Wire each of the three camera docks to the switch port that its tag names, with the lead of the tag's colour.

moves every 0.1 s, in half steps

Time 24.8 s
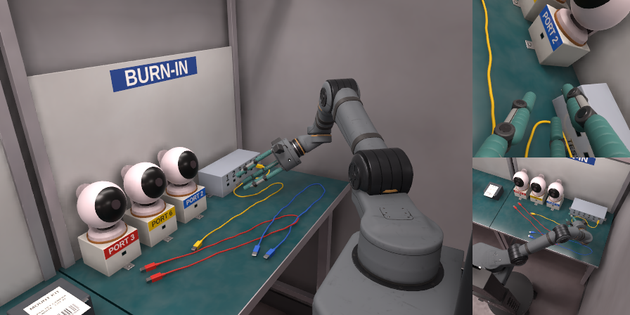C521 R501628526414550490450413497044e569551490

R458502422500462500500
R460502423500462500500
R460500423501462503500
R460500423501462503500e460514496
R460500423500462500500
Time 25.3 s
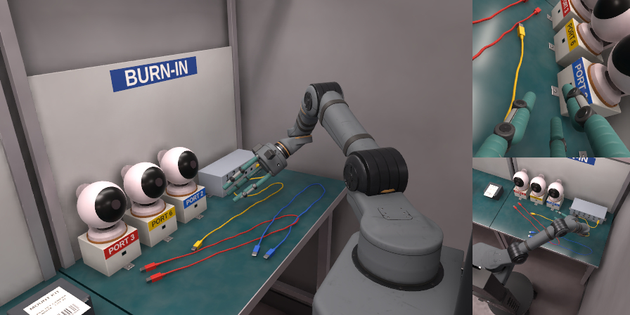C521 R490629505422549462455413479044e558553490

R460500421500462500500
R458500422500462500500
R460504423500462500500
R462508426502462501500
R465514430502462501500
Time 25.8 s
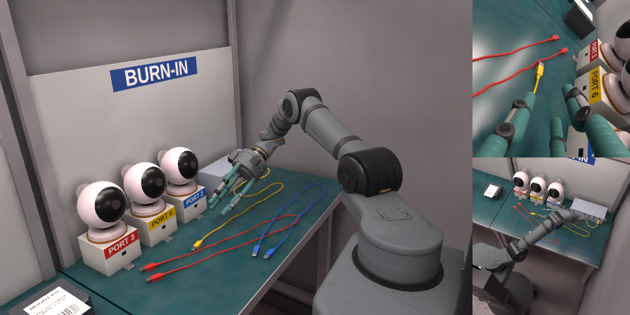C521 R480629484440550438465413464044e543556487

R466520432500462500500
R471524441500468500500
R477524451500472500500
R483518465500478500500
R489514477500486500500
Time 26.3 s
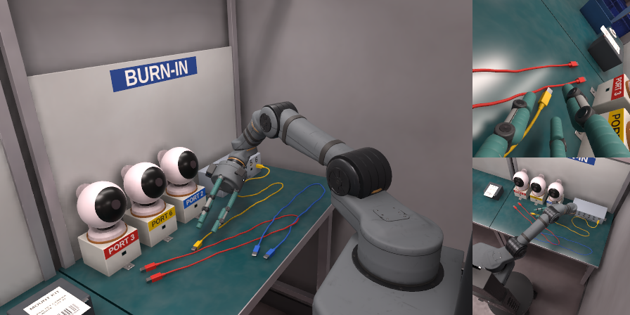C521 R473635469460550423477413455044e527564485

R494508488500494500500
hold
hold
hold
hold
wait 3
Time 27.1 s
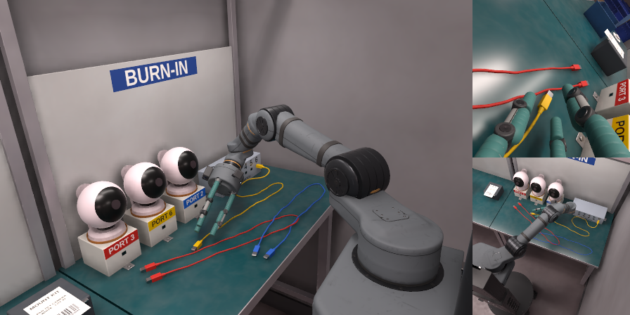C521 R472636468462550422478413455044e526566484

R494506495500500500487
R486514487
R483522481
R485526481
R491522487500502500500
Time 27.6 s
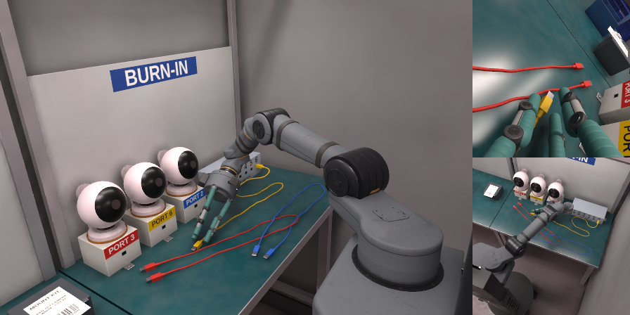C521 R469641464462550422478413455031e523568483

R496514494500502500490
R500508500
R501506503500500500481
R499504502
R500504500
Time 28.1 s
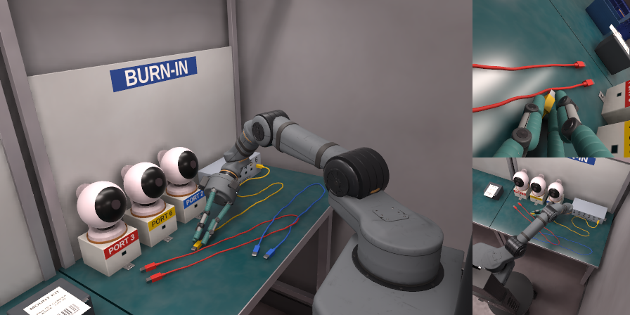C521 R468642464462550422478413455018e523569483

hold
hold
hold
R500502500
R500496500
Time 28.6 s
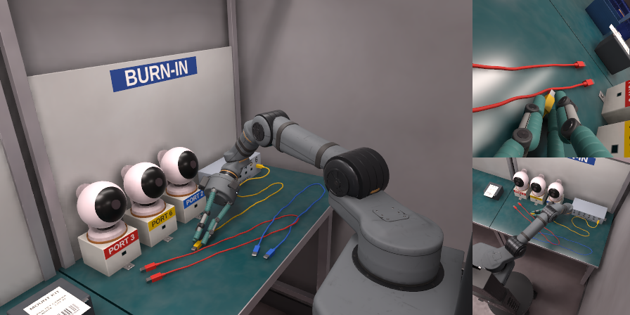C521 R469642464462550422478413455017e523569483

R500486500
R501472498
R501464498
R500470500
R500480500e508492497
